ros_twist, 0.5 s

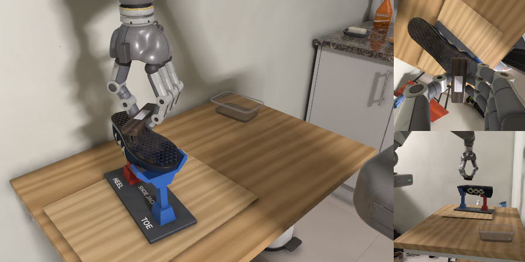R 530 315 277, 1 0 -100, -83 -56 0, 28, tips 0 -28 176, 30 23 177, 0 23 177, -30 24 177. Base. Camera -43 613 588, 70 -52 -49, -60 -80 -1

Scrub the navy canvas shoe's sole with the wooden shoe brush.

twist: {linear: {x: 0.102, y: -0.028, z: -0.071}, angular: {x: 0.00, y: -0.02, z: -0.04}}
gripper: {position: 0.013}
thumb: {thumb_x: 0.000, thumb_y: 0.000, thumb_z: 0.000}
index: {index_x: 0.000, index_y: 0.000, index_z: 0.000}
middle: {middle_x: 0.000, middle_y: 0.000, middle_z: 0.000}
ring: {ring_x: 0.000, ring_y: 0.000, ring_z: 0.000}
cmd_vel: {linear: {x: 0.000, y: 0.000}, angular: {z: 0.000}}
